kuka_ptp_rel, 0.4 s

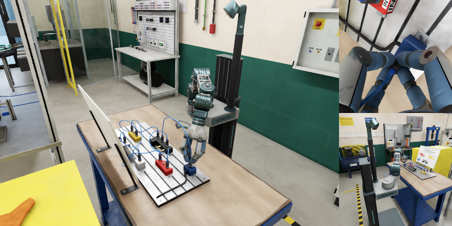R joints -32 -28 44 61 19 49 -124, 574 557 91, 39 23 -89, -90 28 -32, 12, tips 0 -15 157, 16 0 158, 0 16 158, -16 0 158. Torso joints 537. Base. Camera 1053 1200 706, -45 -78 -43, -87 50 -1

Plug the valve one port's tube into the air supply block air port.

PTP_REL {A1 -0.71, A2 1.59, A3 1.00, A4 -2.59, A5 -0.84, A6 2.77, A7 -0.32}
GRIP(0.0)
SET_thumb({thumb_x 0.0, thumb_y -2.4, thumb_z 0.9})
SET_index({index_x 1.7, index_y 0.0, index_z 1.0})
SET_middle({middle_x 0.0, middle_y 1.9, middle_z 1.0})
SET_ring({ring_x -2.6, ring_y 0.0, ring_z 1.0})
